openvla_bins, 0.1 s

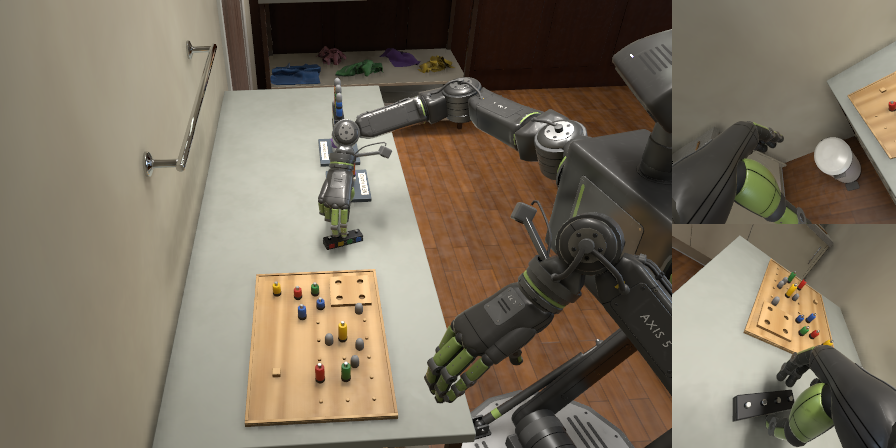R 18 3 1462, 2 80 60, -23 59 -78, 44, tips 15 17 124, 24 76 125, 6 76 125, -10 40 66, -21 39 60. L 179 185 761, 1 79 61, 96 -18 21, 96, tips 15 12 123, 21 -106 124, 4 -106 125, -13 -107 122, -28 -104 102. Base. Camera 949, -1 -79 -61

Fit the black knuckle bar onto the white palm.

128 127 127 127 140 137 115 128 128 128 128 128 128 128 128 128 128 128 128 128 128 128 128 128 128 128 128 128 255 128 128 128 128 128 128 128 128 128 128 128 128 128 128 128 128 128 128
